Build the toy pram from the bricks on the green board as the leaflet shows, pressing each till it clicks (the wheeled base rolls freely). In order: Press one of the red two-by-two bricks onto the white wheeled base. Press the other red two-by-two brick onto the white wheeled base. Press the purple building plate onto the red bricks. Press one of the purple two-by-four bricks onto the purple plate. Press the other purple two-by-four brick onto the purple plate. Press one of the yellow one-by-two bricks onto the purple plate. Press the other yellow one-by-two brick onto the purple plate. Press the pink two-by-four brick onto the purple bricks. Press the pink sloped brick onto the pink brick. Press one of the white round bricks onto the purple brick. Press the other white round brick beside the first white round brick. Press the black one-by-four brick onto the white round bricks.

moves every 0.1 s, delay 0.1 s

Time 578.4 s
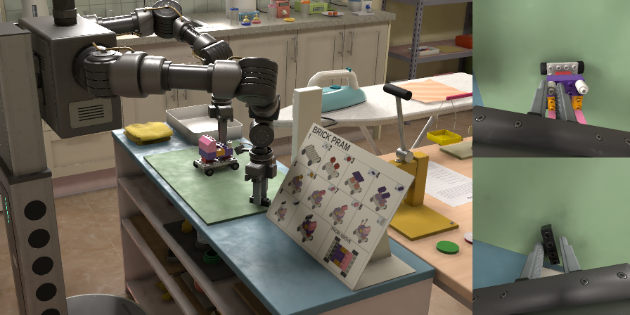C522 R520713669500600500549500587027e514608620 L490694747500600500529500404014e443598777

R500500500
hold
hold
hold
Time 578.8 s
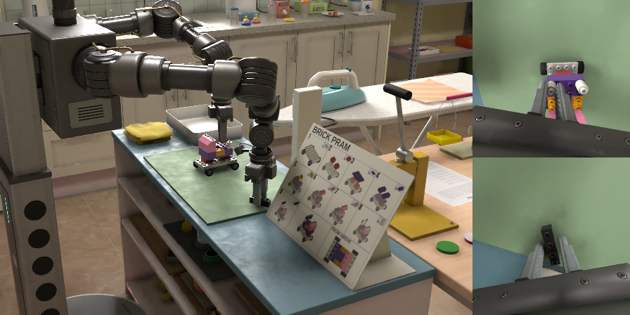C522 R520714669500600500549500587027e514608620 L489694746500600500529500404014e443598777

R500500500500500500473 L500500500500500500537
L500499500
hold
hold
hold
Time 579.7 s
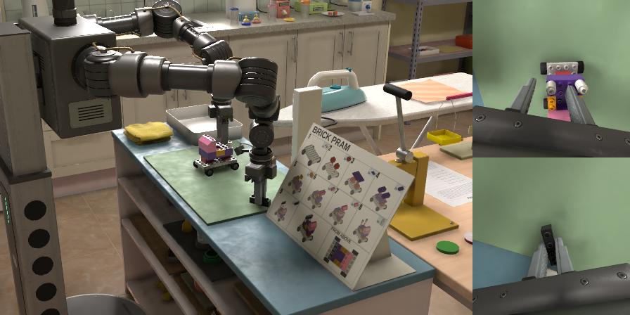C522 R520714669500600500549500587014e514608620 L489694746500600500528500404051e443597777

R497490509 L497487502
R492480520500502500500 L493474505
R486473537500505500500 L481464515
R480472552499509500500 L467464525
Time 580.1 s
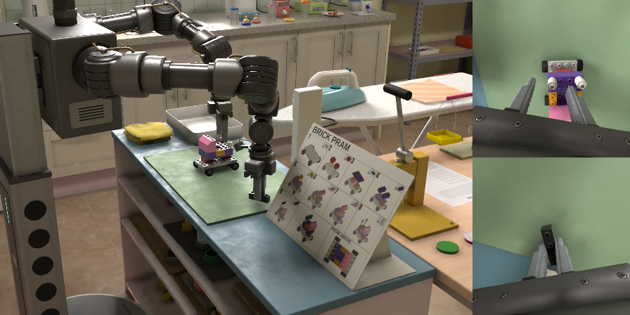C522 R519710673500600500549500587014e515606623 L489689747500600500528500404051e442594779

R478472561499512500500e501484557 L455470535
R476473564500514500500 L448479540
R477473564500515500500 L446485541
R476473563500516500500 L448487539
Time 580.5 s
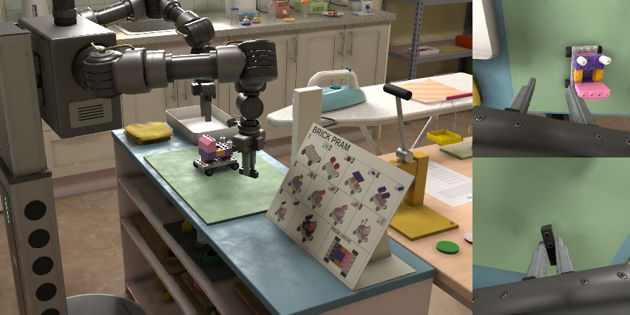C522 R510699695500600500562500578014e515600642 L473677759501600500529500404051e430584797

R477473563500515500500 L457490531e465488535
R477474563500515500500 L468493523
R477476562501514500500e476481559 L482496513
R478480559501512500500e473481555
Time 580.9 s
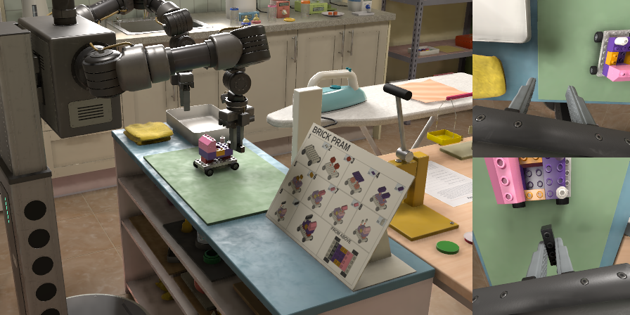C522 R500688721500600500577501563014e510595666 L455673772501600500528500404051e416579812

R483493547501507500500e477493544
R488506532500504500500
R495512515
R499510505
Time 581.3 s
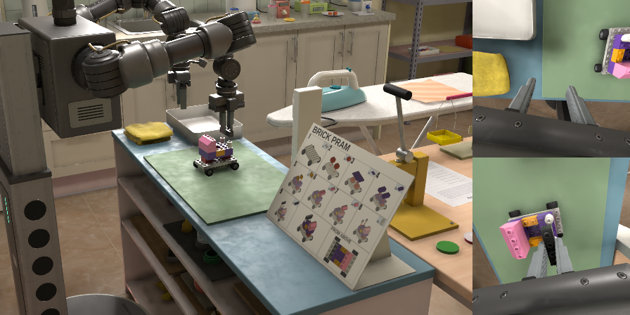C522 R493685740499600500584501554014e500592684 L453672773501600500529500404051e414579814

R500506500
R500503499
hold
hold
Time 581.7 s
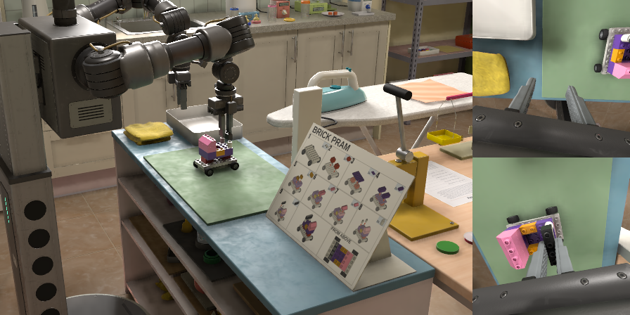C522 R492688742500600500585500553014e500594686 L454672773500600500528500404051e414579814

hold
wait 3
R500500499500501500500
R501501499
hold
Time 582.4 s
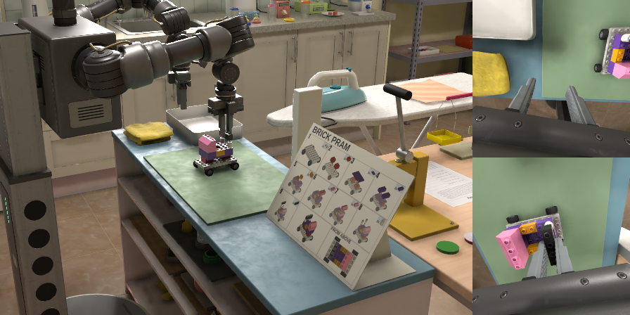C522 R493688741500600500585500553014e500594686 L453672773500600500529500404051e414579814

R500502500
hold
R500501500
R500501500
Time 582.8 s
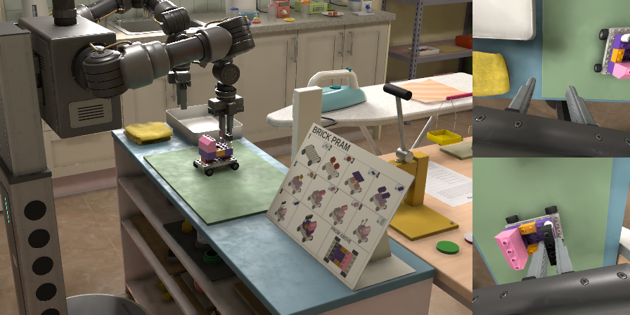C522 R493688741500600500585500553014e500595686 L454672773500600500529500404051e414579814

R500502499
R500504499
R500505500
R500507500
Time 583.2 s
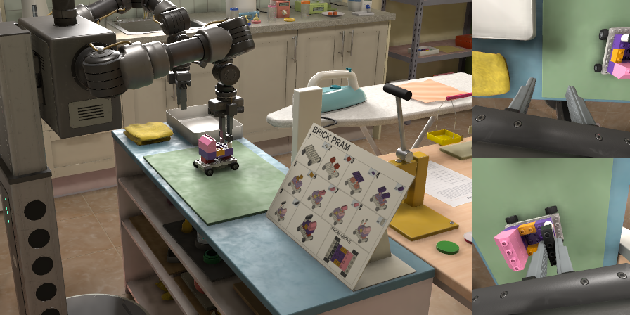C522 R493689741500600500585500553014e500595686 L453672773500600500529500404051e414579814

R500508500
hold
hold
R500504499
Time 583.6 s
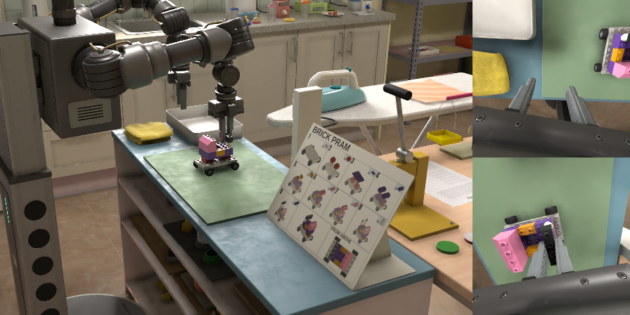C522 R493690741500600500585500553014e500596686 L453672773500600500529500404051e415579814

R500502499
R500501500
hold
hold
